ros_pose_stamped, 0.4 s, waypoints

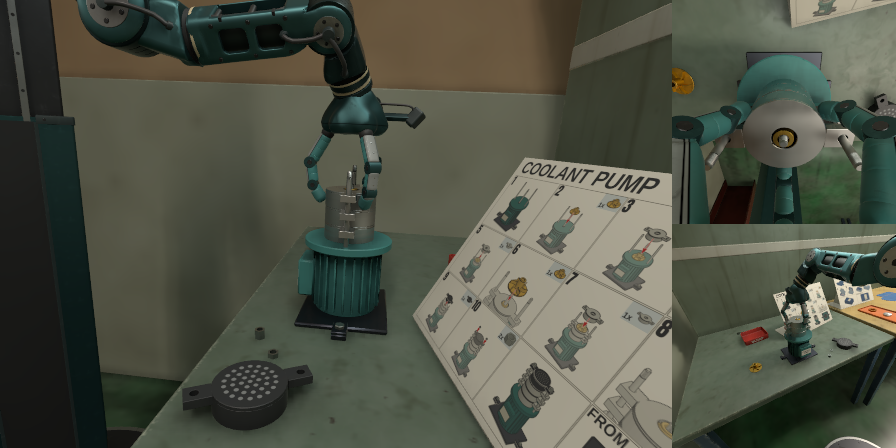R 414 374 195, 0 1 -100, 14 -99 0, 77, tips 0 -46 153, 41 24 152, -40 23 153. Base. Camera 811 -70 287, -67 70 -23, 71 70 5
pose: {position: {x: 0.4138, y: 0.3739, z: 0.1951}, orientation: {x: -0.998, y: -0.069, z: 0.000, w: 0.003}}
gripper: {position: 0.0768}
thumb: {thumb_x: 0.0000, thumb_y: -0.0464, thumb_z: 0.1528}
index: {index_x: 0.0407, index_y: 0.0235, index_z: 0.1524}
middle: {middle_x: -0.0404, middle_y: 0.0233, middle_z: 0.1529}
base: {forward: 0.0000, left: 0.0000, turn_left: 0.000}

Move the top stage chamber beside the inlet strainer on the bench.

pose: {position: {x: 0.4138, y: 0.3740, z: 0.2148}, orientation: {x: -0.998, y: -0.068, z: -0.003, w: 0.001}}
gripper: {position: 0.0584}
thumb: {thumb_x: 0.0000, thumb_y: -0.0272, thumb_z: 0.1479}
index: {index_x: 0.0177, index_y: 0.0102, index_z: 0.1459}
middle: {middle_x: -0.0170, middle_y: 0.0101, middle_z: 0.1458}
base: {forward: 0.0003, left: 0.0000, turn_left: 0.000}
